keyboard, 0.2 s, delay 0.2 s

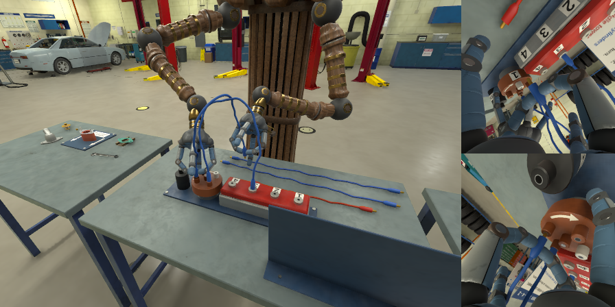R -141 470 648, 0 75 -66, 100 4 4, 10, tips 0 -15 162, 116 0 177, -2 15 161, -116 0 177. L 45 432 732, -31 64 -70, 92 0 -40, 10, tips 0 14 161, 116 0 177, 0 -15 161, -115 1 177. Base. Camera 592, -1 51 86, 100 2 0

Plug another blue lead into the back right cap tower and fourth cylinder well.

R> f4 w2 x10 thumb 0 3 -3 middle 0 -3 -5 L> x10
